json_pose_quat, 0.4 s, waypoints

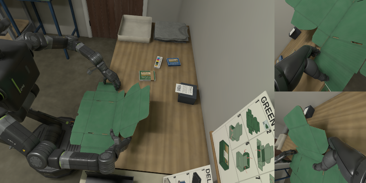R 603 -163 906, -38 86 -34, 87 21 -44, 70, tips 15 4 124, 20 89 125, 4 89 125, -12 90 122, -27 90 109. L 484 223 816, 2 0 -100, -91 41 -2, 90, tips 14 7 124, 21 -99 126, 4 -98 124, -12 -99 122, -27 -97 106. Base. Camera 700 -602 1822, -2 62 -78, 100 9 4
{"right": {"position": [0.603, -0.163, 0.906], "rotation": [0.544, -0.598, -0.557, -0.189], "gripper": 0.070, "thumb": [0.015, 0.004, 0.124], "index": [0.020, 0.089, 0.125], "middle": [0.004, 0.089, 0.125], "ring": [-0.012, 0.090, 0.122], "little": [-0.027, 0.090, 0.109]}, "left": {"position": [0.484, 0.223, 0.816], "rotation": [0.007, -0.542, 0.840, -0.006], "gripper": 0.090, "thumb": [0.014, 0.007, 0.124], "index": [0.021, -0.099, 0.126], "middle": [0.004, -0.098, 0.124], "ring": [-0.012, -0.099, 0.122], "little": [-0.027, -0.097, 0.106]}, "base": [0.000, 0.000, 0.000]}

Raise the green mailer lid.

{"right": {"position": [0.591, -0.164, 0.908], "rotation": [0.529, -0.570, -0.594, -0.208], "index": [0.021, 0.089, 0.125], "little": [-0.027, 0.092, 0.108]}, "left": {"position": [0.481, 0.223, 0.802], "rotation": [0.000, -0.541, 0.841, -0.001], "gripper": 0.091, "thumb": [0.015, 0.005, 0.125], "index": [0.021, -0.100, 0.125], "middle": [0.005, -0.101, 0.126], "ring": [-0.012, -0.100, 0.122], "little": [-0.028, -0.099, 0.105]}}
